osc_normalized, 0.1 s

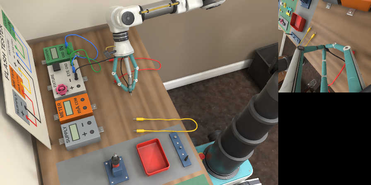R 421 -294 57, 0 59 -81, -1 -81 -59, 8, tips 0 -9 198, 10 4 199, -11 4 199. Base. Camera 619 300 981, -21 -51 -84, -95 31 5

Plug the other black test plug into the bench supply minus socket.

[0.072, 0.040, 0.037, -0.021, -0.010, -0.179, 1.00, 0.000, 0.000, 0.000, 0.000, 0.000, 0.000, 0.000, 0.000, 0.000, 0.000, 0.000, 0.000]
